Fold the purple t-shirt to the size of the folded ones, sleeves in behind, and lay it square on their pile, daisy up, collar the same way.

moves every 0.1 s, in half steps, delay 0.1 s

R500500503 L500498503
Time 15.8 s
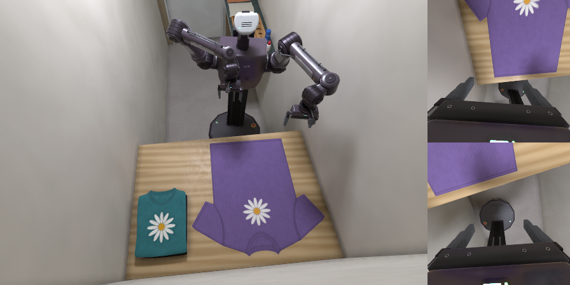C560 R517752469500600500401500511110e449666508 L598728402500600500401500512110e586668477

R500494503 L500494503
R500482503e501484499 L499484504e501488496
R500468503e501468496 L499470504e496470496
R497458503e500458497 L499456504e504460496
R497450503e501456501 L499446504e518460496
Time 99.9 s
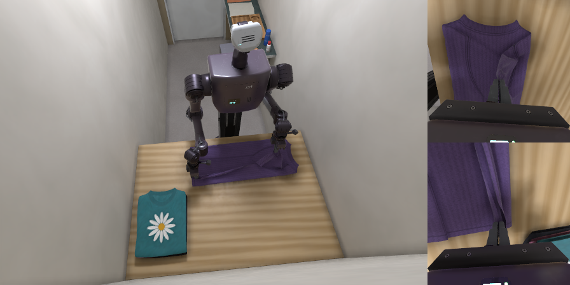C560 R464815369501599484509484402002e463773461 L586800405502599485509485402002e570763500

R500514511 L497546537507500502500
R500514511 L497546528507500502500
R500514508 L497544523506498500500
R501512507 L498540518506500500500
R500510506497500500500 L500536514504500501500
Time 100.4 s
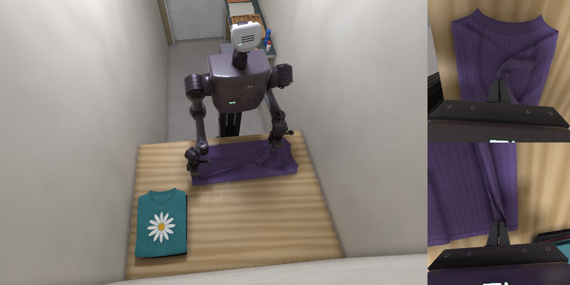C560 R464819371501599484509484402002e469773464 L586812412501600491509491401002e574759506

R499508504 L498532510504500501500
R499506501 L500526506504500501500
R499506501 L500520503503500500500
L500514503
R500502503 L500510503503500500500
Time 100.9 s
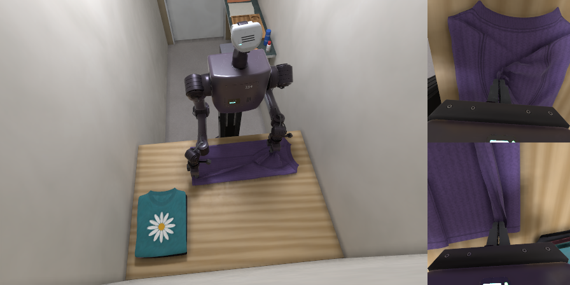C560 R464821372502599483509483402002e473773465 L586819413501600494509494401002e575760506

hold
L499502501500500500500
hold
hold
hold
R500498500500500500538 L501498501500500500538
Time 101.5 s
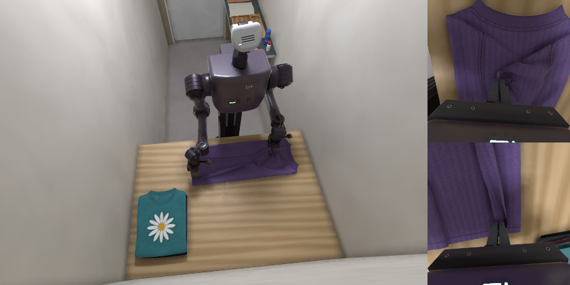C560 R464821372502599483509483402002e474773465 L585820413500600495509495401002e575760505

hold
hold
hold
hold
hold
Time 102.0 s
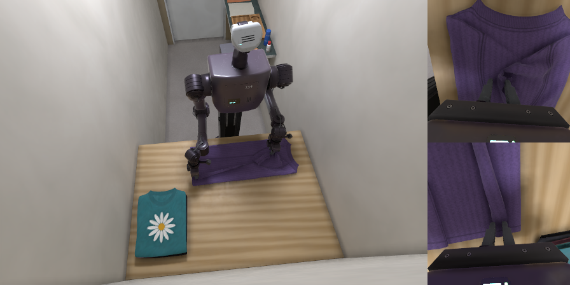C560 R464821372502599483509483402029e473773465 L586820413500600495509495401040e575760505

hold
hold
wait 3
R500500503503500500500 L500500503
R501500504507500502500 L499500504
R500500506511500500500 L497500508503500500500
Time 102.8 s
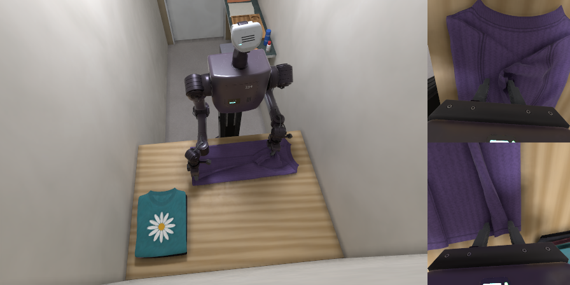C560 R464821372501599485509484402040e469773464 L586820413500600495509495401040e575760505

R498502510517500500500 L494502514506500500500
R500500514517500500500 L493502518
R498500518513500502500e458496485 L493500521503500500500
R498498524507500502500e473496501 L493498524503500500500
R498498527503500500500e488496514 L490498524
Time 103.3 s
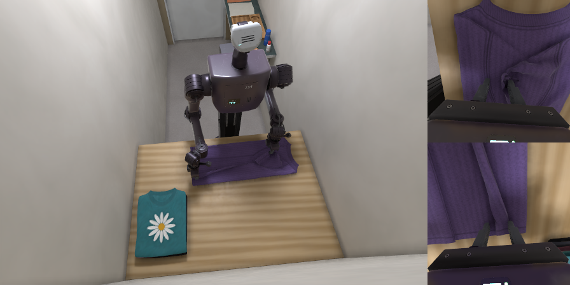C560 R464822375500600497509497400040e457772461 L584821417500600499509499400040e577758508

R500498528503500500500 L491500523
R500500528503500500500 L493500521501500501500
R498500527 L493500518
R497500525501500499500 L493498518
R497498520 L494498514
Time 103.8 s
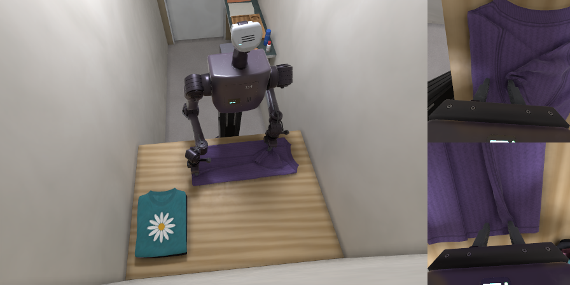C560 R463822382500600500509499400040e456771466 L581821423500600500509500400040e579754513

R500498514 L496500510
R501500507501500501500
R500500503
hold
hold
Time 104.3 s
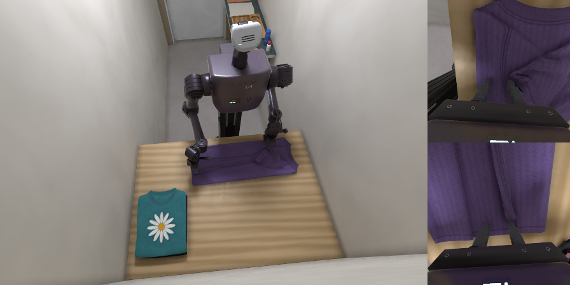C560 R463822385500600501509501400040e455770467 L581821424500600500509500400040e580753514

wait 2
R500500508 L498500507
R500500514 L497500511
R498500524 L494498517
R498498530 L493498521
R497498531 L493498524
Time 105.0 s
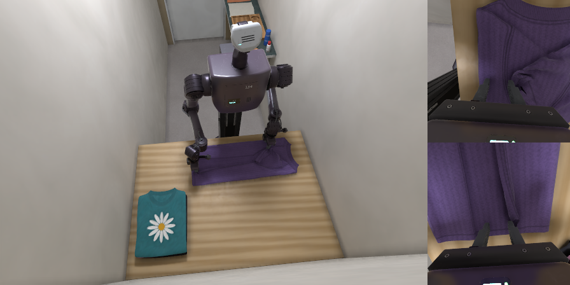C560 R462822388500600501509501400040e456769472 L580820427500600500509500400040e583750516

R497494528 L491496523
R498486521 L494490517
R500476514 L497484511
R498478507 L499482504
R500484503 L499488501
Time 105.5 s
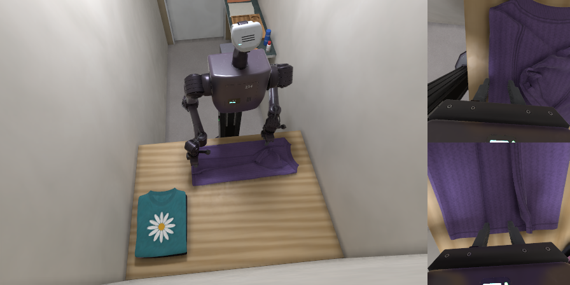C560 R462818394500600500509500400040e453766477 L578818431500600500509500400040e587746520

L500494500
hold
hold
hold
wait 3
R499498499 L499500499
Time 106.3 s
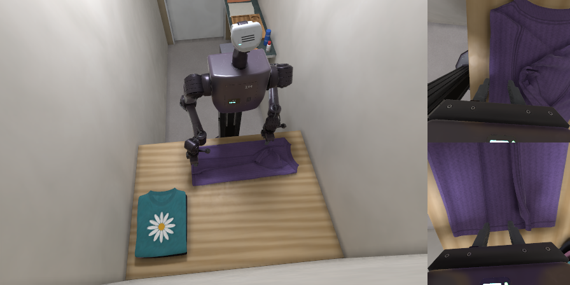C560 R462817394500600501509501400040e452766476 L578817431500600500509500400040e586746520

hold
R499500501
hold
R501498501 L500498503
R501492501e497492497 L500492503e496494499
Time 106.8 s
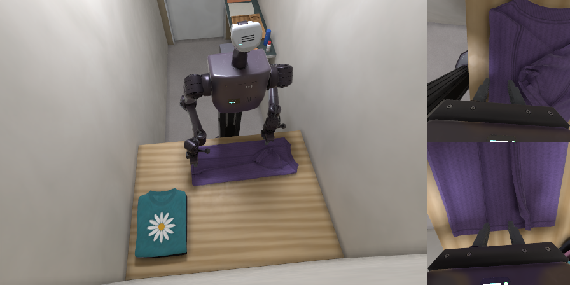C560 R462817394500600501509501400040e452766476 L578817431500600500509500400040e587747519

R500478500e497478497 L501478501e496482499
R500464500e499466499 L500466500e499468499
R500454500e494458500 L499454501e497460500
R500448503e490456498 L501448501e496458501
R500454503e494458500 L501454501e497460500
